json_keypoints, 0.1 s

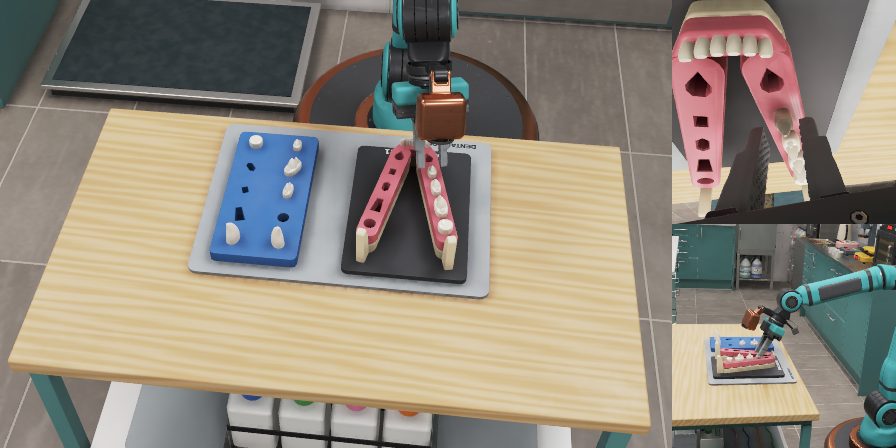R 619 149 942, 44 19 -88, -39 92 0, 24. Camera 1652 317 1983, -62 -20 -76, -29 96 -1
{"arm": {"points": [566.4, 126.0, 1047.0, 627.7, 128.6, 941.5, 610.4, 169.1, 941.7]}}

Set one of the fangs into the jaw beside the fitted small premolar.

{"arm": {"points": [572.3, 88.1, 1080.4, 635.1, 89.8, 974.9, 612.6, 136.7, 975.1]}}
